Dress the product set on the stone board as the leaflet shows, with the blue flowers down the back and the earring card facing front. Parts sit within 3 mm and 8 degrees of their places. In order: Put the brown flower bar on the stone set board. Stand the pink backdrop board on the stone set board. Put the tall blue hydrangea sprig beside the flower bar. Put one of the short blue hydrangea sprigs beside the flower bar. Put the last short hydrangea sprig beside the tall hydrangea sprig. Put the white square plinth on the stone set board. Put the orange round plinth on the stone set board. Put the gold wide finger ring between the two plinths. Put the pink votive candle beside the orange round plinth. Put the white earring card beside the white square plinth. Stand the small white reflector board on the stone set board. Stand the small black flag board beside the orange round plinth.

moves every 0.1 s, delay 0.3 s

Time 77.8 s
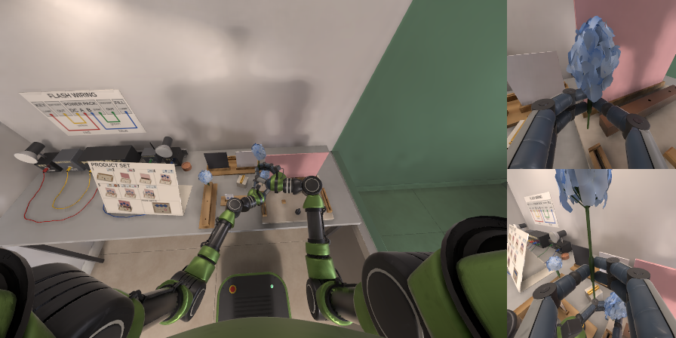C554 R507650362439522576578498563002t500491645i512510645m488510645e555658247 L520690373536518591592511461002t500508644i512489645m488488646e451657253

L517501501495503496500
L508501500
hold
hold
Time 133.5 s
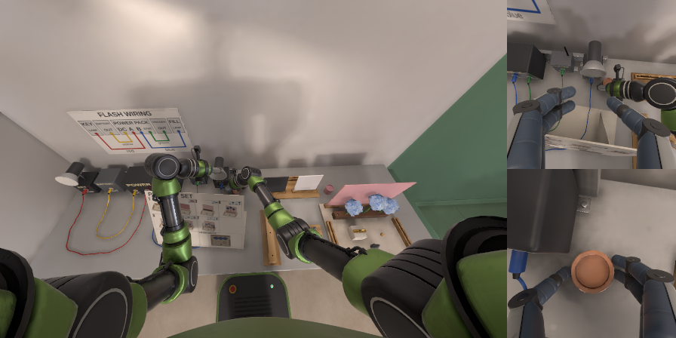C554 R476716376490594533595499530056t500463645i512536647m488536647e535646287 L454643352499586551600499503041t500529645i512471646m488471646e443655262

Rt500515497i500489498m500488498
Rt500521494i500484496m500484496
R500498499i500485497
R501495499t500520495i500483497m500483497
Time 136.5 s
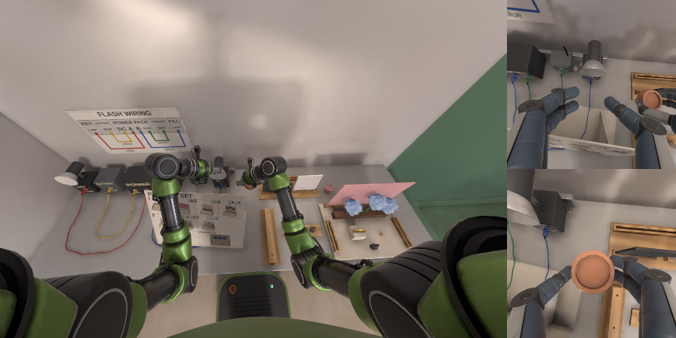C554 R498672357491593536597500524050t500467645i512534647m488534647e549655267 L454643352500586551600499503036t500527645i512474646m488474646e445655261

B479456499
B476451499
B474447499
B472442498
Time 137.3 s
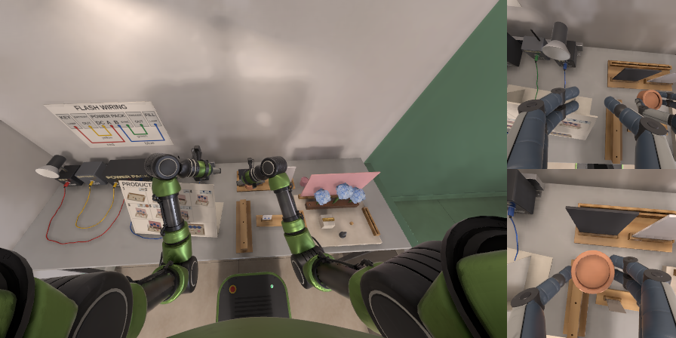C554 R498672357491593536597500524050t500467645i512534647m488534647e551655266 L454643352499586551600499503036t500527645i512474646m488474646e447655260

B467431498
B467432498
B468433499
B469435498
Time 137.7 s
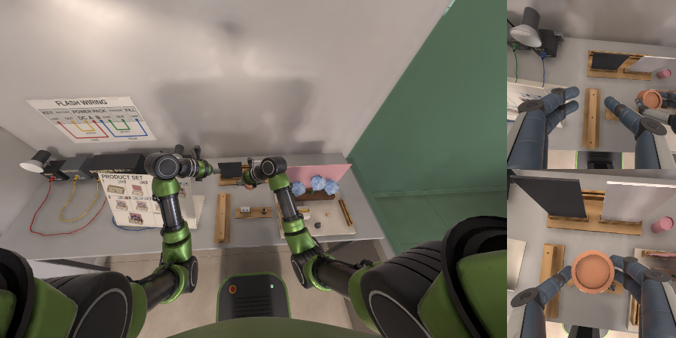C554 R497672357491593536597500524050t500467645i512534647m488534647e551655266 L454643352499586551600499503036t500527645i512474646m488474646e446655260

B470438498
B472442498
B474446499
B476450499
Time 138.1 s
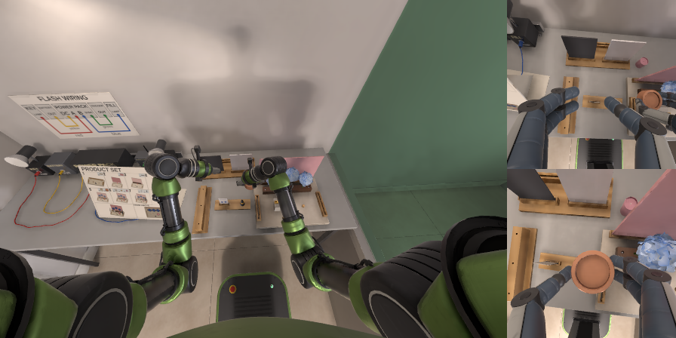C554 R497672358491593536597500524050t500467645i512534647m488534647e550655266 L453643352499586551600499503036t500527645i512474646m488474646e445655261

R499499499 B479455499
B482461499
B485468499
B488474500
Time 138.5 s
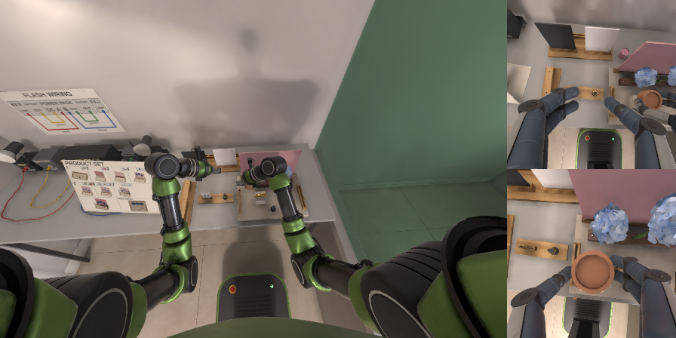C554 R497672358491593536597500524050t500467645i512534647m488534647e548655267 L453643352499586551600499503036t500527645i512474646m488474646e444655261

B491481500
B494488500
hold
hold
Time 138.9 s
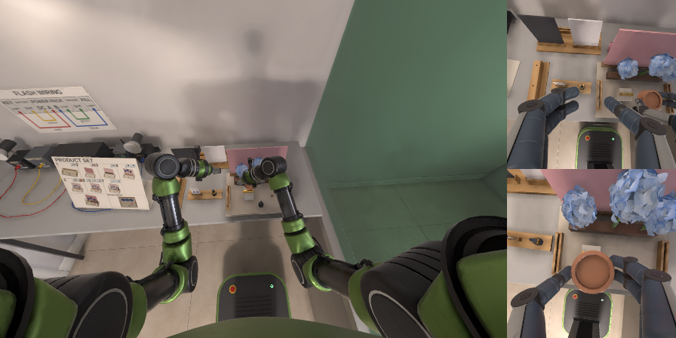C554 R497672358491593536597500524050t500467645i512534647m488534647e547655268 L453643352499586551600499503036t500527645i512474646m488474646e442655262

hold
hold
hold
hold
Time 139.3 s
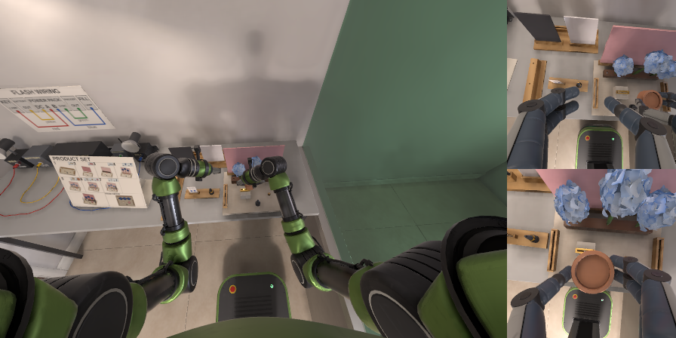C554 R497672358491593536597500524050t500467645i512534647m488534647e547655268 L453643352499586551600499503036t500527645i512474646m488474646e442655262

L500505501499500500500
L497512504497500500500
L494525509493500500500
L492536513491500500500
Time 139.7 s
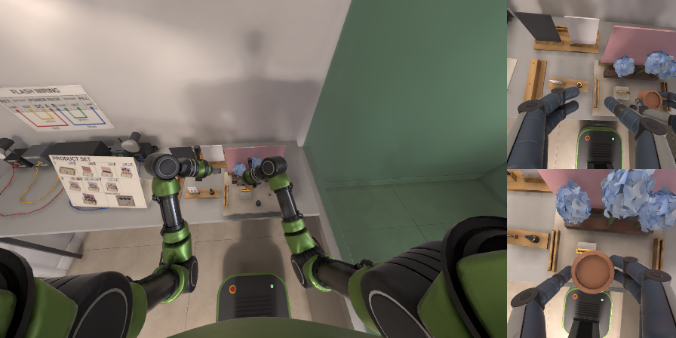C554 R497672357491593536597500524050t500467645i512534647m488534647e547655267 L453643352499586551600499503036t500527645i512474646m488474646e443655262

L490548518487500500500
L488557521485501500500
L486563522484501500500
L486566522484501500500
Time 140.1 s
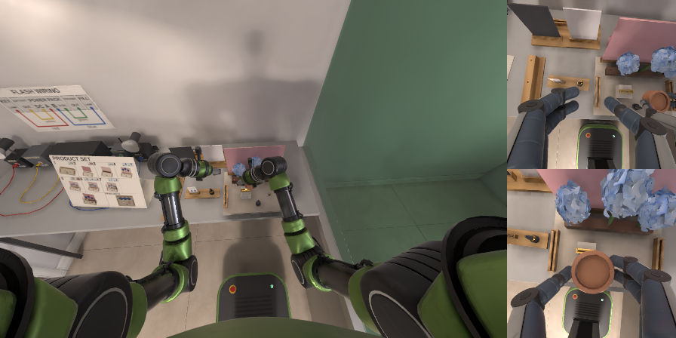C554 R497672358491593536597500524050t500467645i512534647m488534647e547655268 L452651355499590544600499503036t500527645i512474646m488474646e442655263

L485568521484500500500
L486568520483500500500
L486567518483500500500
L487564516484500500500
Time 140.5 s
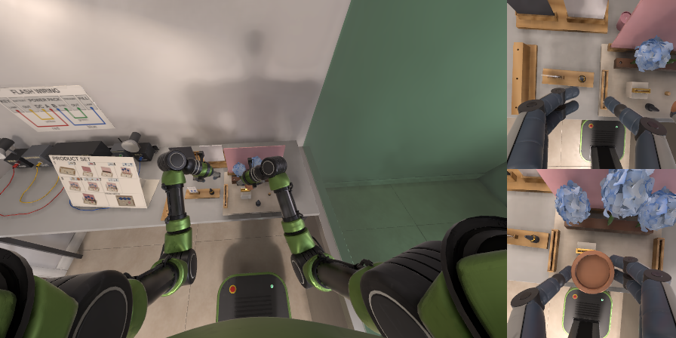C554 R497672357491593536597500524050t500467645i512534647m488534647e547655267 L448671362500596528600500502036t500527645i512474646m488474646e441653269

L488557513486500500500
L490549510489499500500
L493536507492500500500
L496525503495500500500
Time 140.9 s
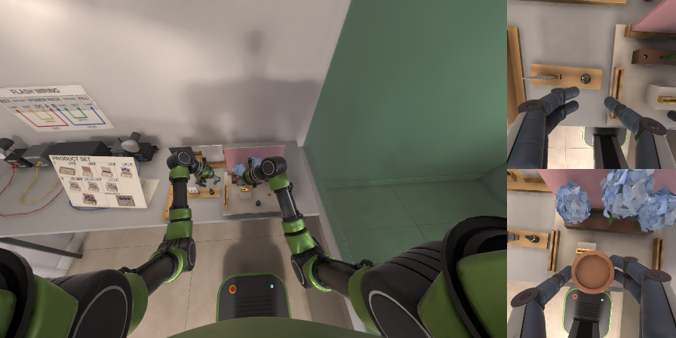C554 R497672357491593536597500524050t500467645i512534647m488534647e547655267 L443692367500599510600500502036t500527645i512474646m488474646e439649278

L498513501497500500500
hold
hold
Rt500519496i500483496
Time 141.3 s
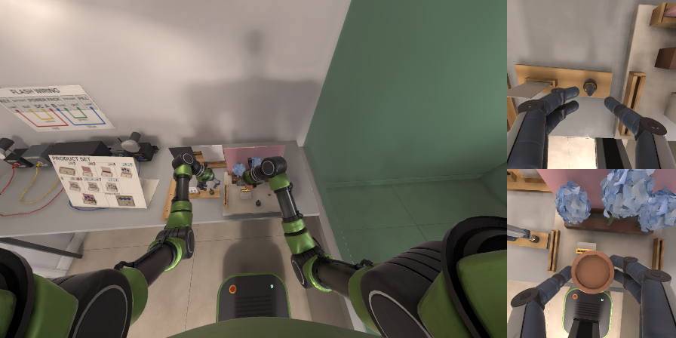C554 R497672357491593536597500524050t500467645i512534647m488534647e547655267 L441703369500600501600500502036t500527645i512474646m488474646e438647283

hold
hold
hold
hold
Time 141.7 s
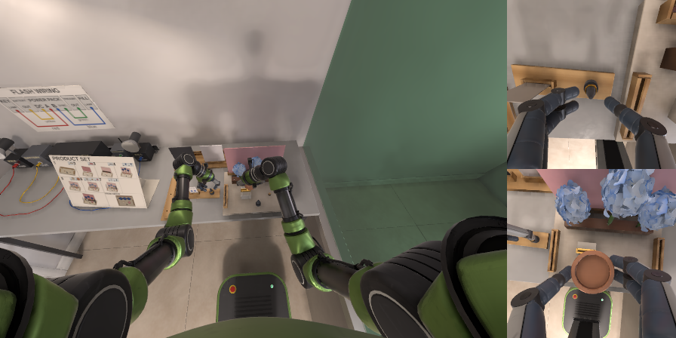C554 R497672357491593536597500524050t500467645i512533646m488534646e547655267 L441704370500600500600500503036t500527645i512474646m488474646e437646284

L501499499
hold
L501499500
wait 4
L501502499
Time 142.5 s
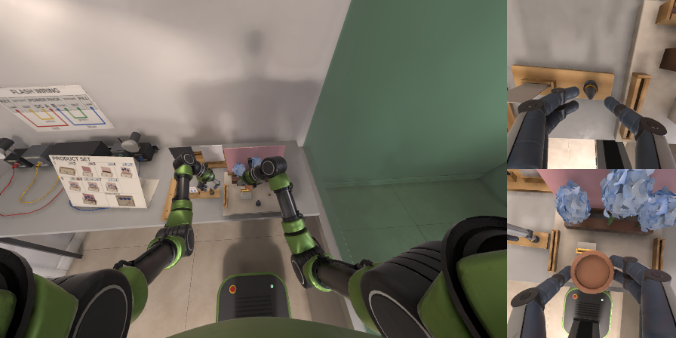C554 R497672357491593536597500524050t500467645i512533646m488534646e547655267 L441704370500600500600500503036t500527645i512474646m488474646e437646284

L501505499
L502510499
L502514499
L502517499
L501517499
L501514499
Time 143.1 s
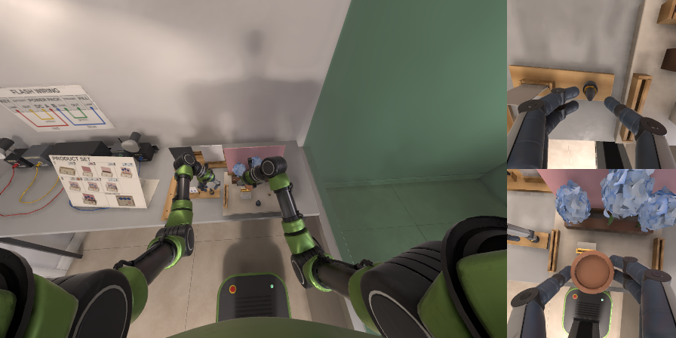C554 R497672357491593536597500524050t500467645i512533646m488534646e547655267 L441706370500600500600500503036t500527645i512474646m488474646e438646284

L501510499
hold
hold
L500500499
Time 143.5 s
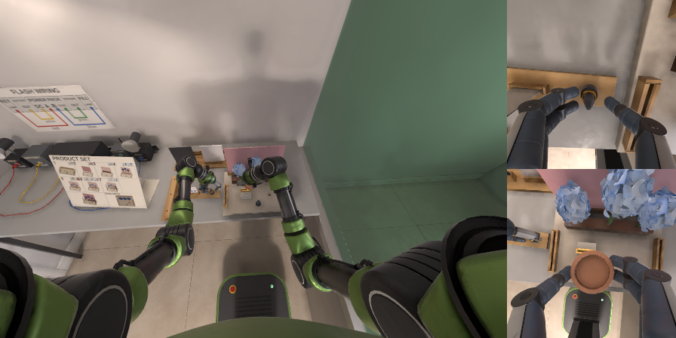C554 R497672357491593536597500524050t500467645i512533646m488534646e547655267 L441712370500600500600500503036t500527645i512474646m488474646e438646284

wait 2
Lt500496500i500504500m500505500
hold
Lt500496500i500504500m500505500
Lt500496500i500504500m500505500
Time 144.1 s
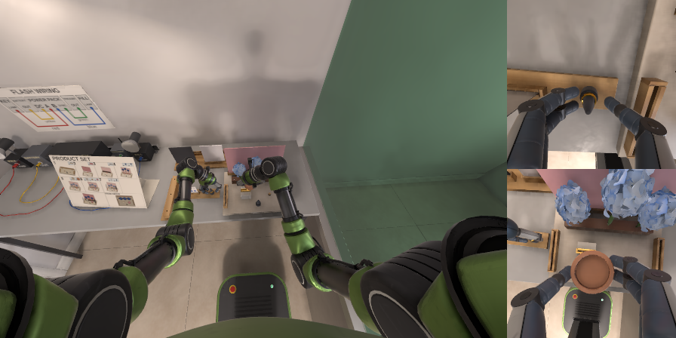C554 R497672357491593536597500524050t500467645i512533646m488534646e547655267 L441713370500600500600500503036t500527645i512474646m488474646e438646285

Lt500496500i500504500m500505500
Lt500496500i500504500m500505500
Lt500496500i500504500m500505500
Lt500496500i500504500m500505500
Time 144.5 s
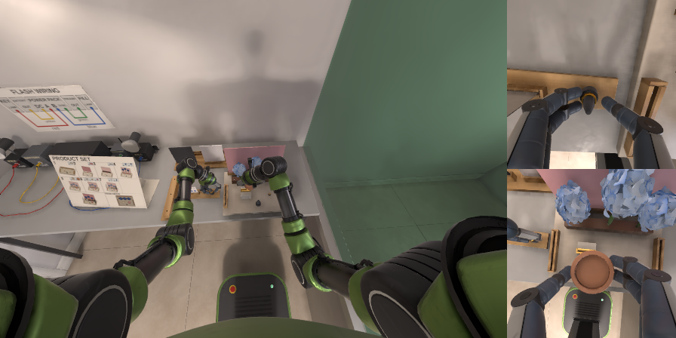C554 R497672357491593536597500524050t500467645i512533646m488534646e547655267 L441713370500600500600500503025t500522645i512479646m488481647e438646285

Lt500496501i500504501m500505500
Lt500496501i500504501m500501500
Lt500499500i500501500m500502499
Lt500497498i500503498m500505498
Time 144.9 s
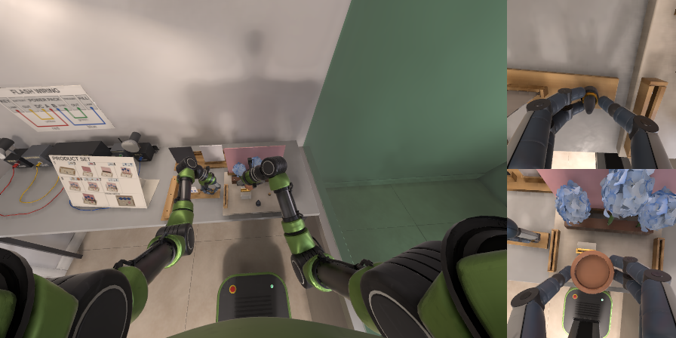C554 R497672357491593536597500524050t500467645i512533646m488534646e547655267 L441713370500600500600500503016t500517645i512484646m488485647e438646285

Lt500494496i500505497m500507497
Lt500496498i500503498m500505498
R503501500 L501498499t500496499i500503499m500505499
R506506501500501500500 L501496499
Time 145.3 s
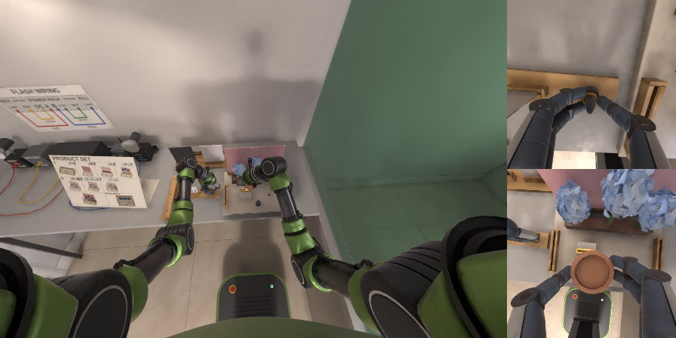C554 R497672357491593536597500524050t500467645i512533646m488534646e547655267 L441713370500600500600500503014t500516645i512485646m488486647e438646285

R513515503500502500500 L501492499i500504499
R520524506499504500500 L501488499
R528534508499506499500 L500483499t500495498
R535543511499507499500 L500479499
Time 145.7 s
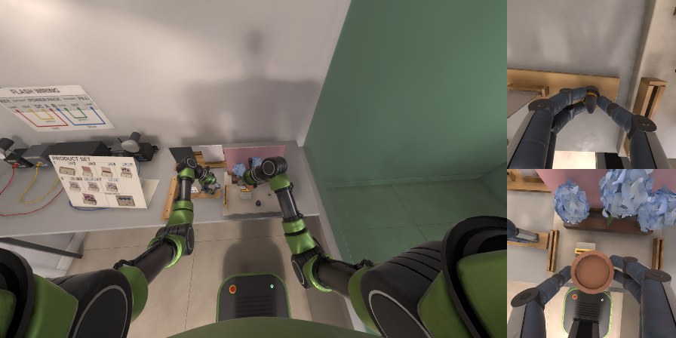C554 R499674358491593536597500524050t500467645i512533646m488534646e548655267 L441712370500600500600500503013t500516645i512485646m488486647e438646284

R541549511499508499500 L500477499
R543552511499509499500 L500477499
R541549510500509499500 L500479499
R537544508500508499500 L500483499
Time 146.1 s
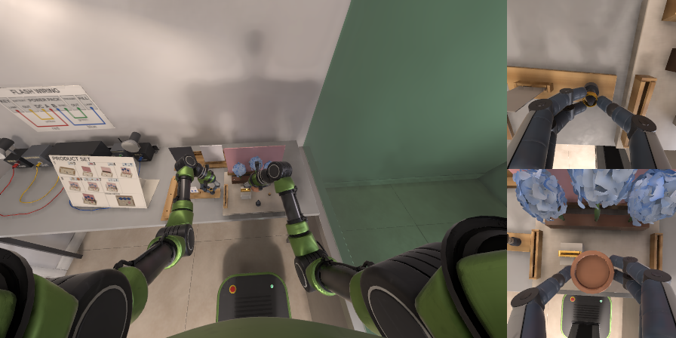C554 R508686361494594535599500517050t500467645i512533646m488534646e550656264 L441706370500600500600500503013t500516645i512485646m488487647e438646284

R530535506500506499500 L500488499m500505498
R522525504 Li500505498
R514515502500503500500 L500496499t500495498
hold
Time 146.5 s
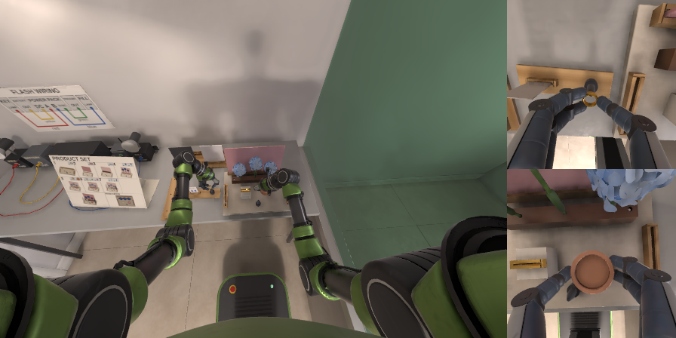C554 R520701364498594534600499509050t500467645i512533646m488534646e552657261 L441701370500600500600500503013t500516645i512485646m488487647e437646284

Lt500494498i500505499
hold
hold
hold
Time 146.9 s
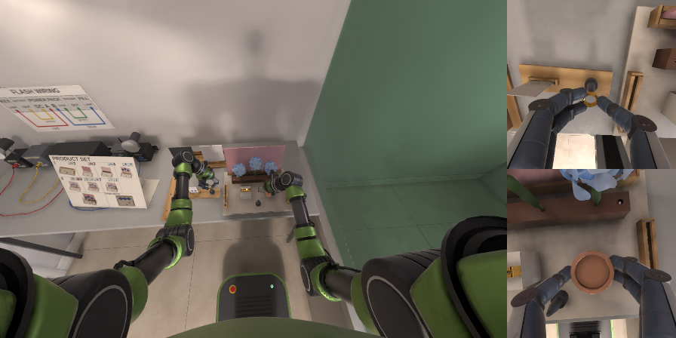C554 R523705365498594534600499506050t500467645i512533646m488534646e553657261 L441700370500600500600500503013t500516645i512485646m488487647e438646284

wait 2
R500501499t500520495m500484497
R501503499
R501505499
R502506499
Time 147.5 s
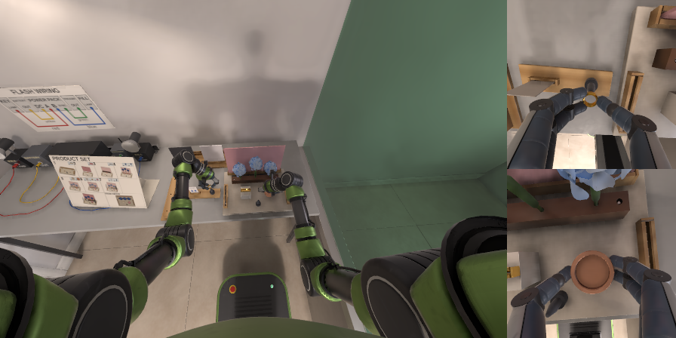C554 R523705365499594534600499506050t500467645i512533646m488534646e553657261 L441700370500600500600500503013t500516645i512485646m488487647e438646284

R502506499
R501507499
R501507499
R500507499
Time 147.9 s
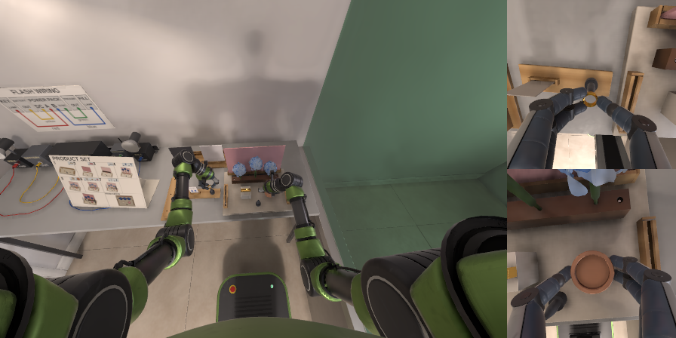C554 R524706365499594534600499506050t500467645i512533646m488534646e553657261 L441700370500600500600500503013t500516645i512485646m488487647e438646284

R500507499
R500507499
R500507499
R500507499
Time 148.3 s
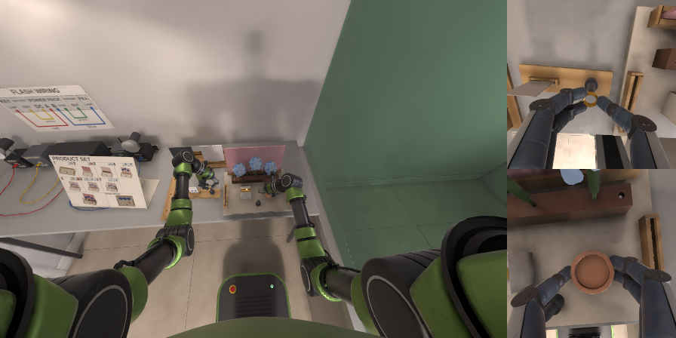C554 R524709365499594534600499506050t500467645i512533646m488534646e553657261 L441700370500600500600500503013t500516645i512485646m488487647e438646284

R500505499
hold
hold
hold
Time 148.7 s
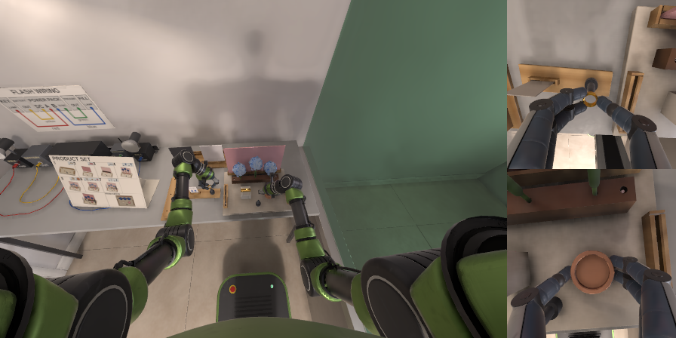C554 R524711365499594534600499506050t500467645i512533646m488534646e553657261 L441700370500600500600500503013t500516645i512485646m488487647e438646284

R500499499500500500500
hold
hold
hold
R500499499
